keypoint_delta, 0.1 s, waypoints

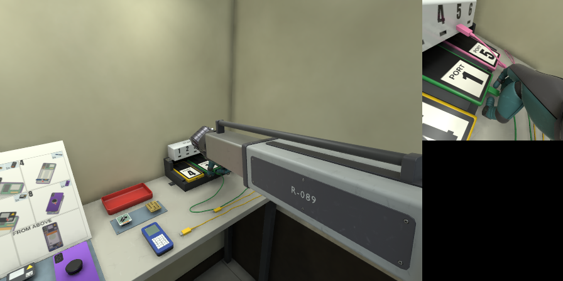R 18 464 798, -17 98 11, 82 8 57, 8, tips 17 28 104, 18 68 105, 6 34 82, -8 30 73, -18 32 65. Base. Camera 1253, 0 36 93, 100 1 0

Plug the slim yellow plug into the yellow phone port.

R500480490504500503496500497t500504498i500496498m500502503r499502505l500501504 B500500500
